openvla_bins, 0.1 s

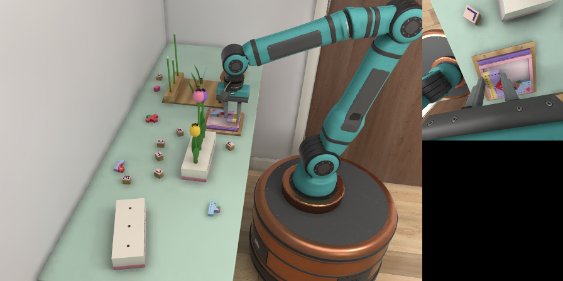R 76 -93 1529, 0 78 63, -99 -11 13, 33. Base. Camera 949, 0 -78 -63

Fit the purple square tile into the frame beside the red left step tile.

128 128 128 128 128 128 69 128 128 128
